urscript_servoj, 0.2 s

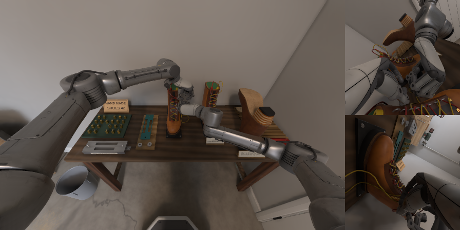R joints 43 46 -60 106 -9 -21 -15, 725 -71 176, 98 8 -19, -9 99 -6, 0, tips 18 43 123, 20 58 125, 7 48 73, -11 45 65. L joints 86 29 -71 77 99 -53 -30, 733 -77 203, 17 0 -99, -4 100 -1, 5, tips 17 -35 123, 18 -66 124, 7 -46 78, -11 -44 70. Torso joints 665. Base. Head 0 42. Camera 140 -1 610, 74 0 -67, 0 -100 0
servoj([0.7517, 0.8033, -1.0482, 1.8455, -0.1601, -0.3707, -0.2609]) # right
rq_move(255) # right
set_thumb([0.018, 0.043, 0.123]) # right
set_index([0.020, 0.058, 0.125]) # right
set_middle([0.007, 0.048, 0.073]) # right
set_ring([-0.011, 0.045, 0.065]) # right
servoj([1.5052, 0.5139, -1.2470, 1.3364, 1.7210, -0.9253, -0.5310]) # left
rq_move(243) # left
set_thumb([0.017, -0.035, 0.123]) # left
set_index([0.018, -0.066, 0.124]) # left
set_middle([0.007, -0.046, 0.078]) # left
set_ring([-0.011, -0.044, 0.070]) # left
set_torso([0.665])
set_base([0.000, 0.000, 0.0000])
set_head([0.0000, 0.7322])

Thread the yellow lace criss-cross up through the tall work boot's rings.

set_thumb([0.019, 0.049, 0.121]) # right
set_index([0.021, 0.053, 0.122]) # right
set_ring([-0.011, 0.045, 0.064]) # right
rq_move(242) # left
set_thumb([0.018, -0.035, 0.123]) # left
set_index([0.018, -0.067, 0.124]) # left
set_middle([0.007, -0.046, 0.079]) # left
set_ring([-0.011, -0.043, 0.071]) # left
set_base([0.000, 0.000, -0.0001])
